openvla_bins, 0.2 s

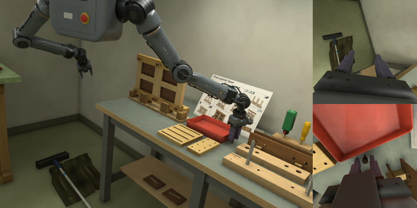R 416 178 1439, -12 93 34, 86 -8 50, 28. L -502 -213 1928, -3 53 85, 94 -28 21, 58. Base. Camera 1452, 12 -93 -34

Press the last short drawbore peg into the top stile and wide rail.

128 130 129 128 128 128 77 128 128 128 128 128 128 156 128 128 128
